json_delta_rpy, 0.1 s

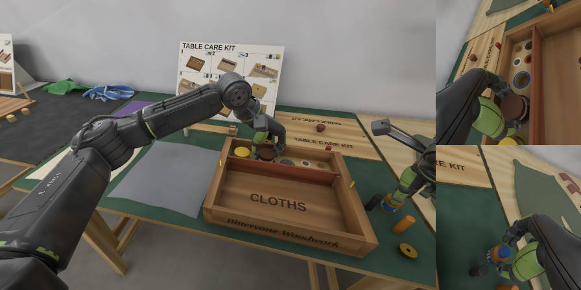R 456 -333 53, -1 0 -100, 70 -71 0, 34, tips 15 22 124, 24 72 125, 7 72 125, -10 40 66, -21 39 59. L 532 -27 58, 0 0 -100, -49 87 -1, 38, tips 14 -19 124, 23 -73 125, 7 -71 125, -10 -43 56, -22 -42 51. Base. Camera 105 18 413, 76 18 -63, 22 -97 0

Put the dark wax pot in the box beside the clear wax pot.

{"left": {"grip": 0.24}}
